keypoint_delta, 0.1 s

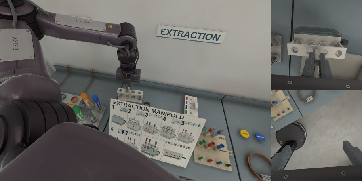R 567 249 -120, 0 100 0, 81 0 -59, 110. L -34 493 404, 0 100 0, 99 0 -16, 9. Base. Head 36 52. Camera 726, 0 79 61, 100 0 0

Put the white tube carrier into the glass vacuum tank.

R500500500500500500500500500 L500507501491500499508500496 B500500500 E500500
